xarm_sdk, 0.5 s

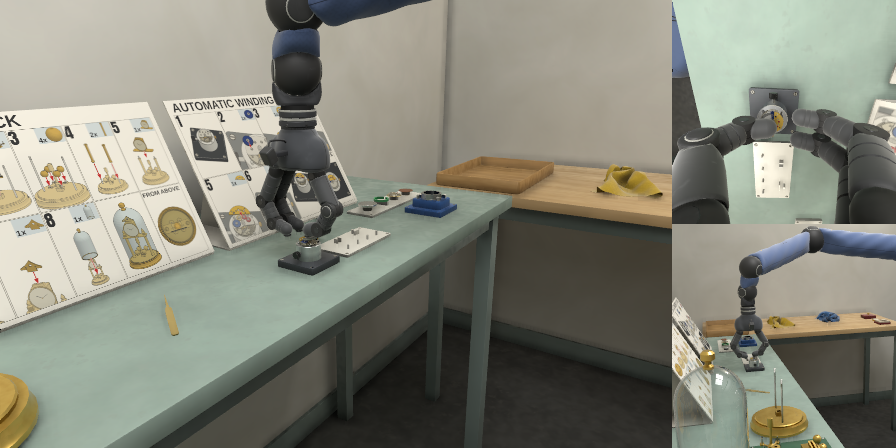R 899 -90 52, 1 1 -100, 99 16 1, 16, tips 0 -20 158, 15 19 160, -15 19 160. Base. Camera 256 434 314, 70 -66 -29, -69 -72 -2
arm.set_servo_cartesian([898.8, -89.9, 51.8, 179.4, -0.5, 99.4])
arm.set_gripper_position(91)
arm.move_thumb(0.0, -20.2, 157.8)
arm.move_index(15.2, 18.6, 160.2)
arm.move_middle(-15.2, 18.8, 160.0)
base.move(0.0, 0.0, 0.0)

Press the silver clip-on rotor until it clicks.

arm.set_servo_cartesian([898.8, -90.1, 42.5, 179.3, -0.5, 99.4])
arm.move_thumb(0.0, -20.8, 158.3)
arm.move_index(15.2, 19.0, 160.8)
arm.move_middle(-15.2, 18.9, 159.9)
